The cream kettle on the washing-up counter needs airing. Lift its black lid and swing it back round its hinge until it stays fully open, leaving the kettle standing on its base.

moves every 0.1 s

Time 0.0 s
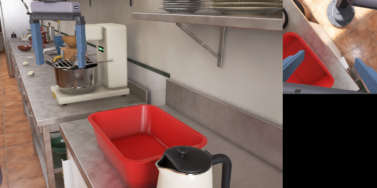C518 R440538441500600499405500531128e390483387

hold
R505502496501502499500
R513504491501505499500
R522506484502509498500
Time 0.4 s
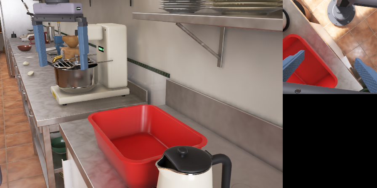C518 R444539438501600501407501536128e389483386

R531509479503513497500
R538511473503516496500
R544514469504518495500
R547515466504520494500
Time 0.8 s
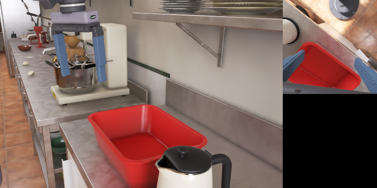C518 R461544426508600506419503559128e390483385

R548514465504520494500
R549514465504520494500
R549514466504520494500
R549515466503520494500
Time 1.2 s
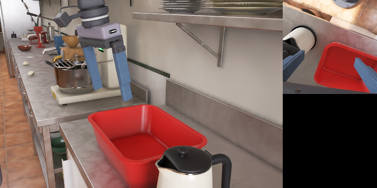C518 R480550412516598508438504578128e395483385

R549514465503521494500
R548514465504520494500
R549514465504520494500
R544513468504519494500
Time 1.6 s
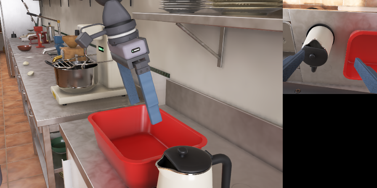C518 R503557395527596507468502595128e406486384

R538511473503516495500
R529508479502512496500
R522506485501509497500
R513503491501506498500
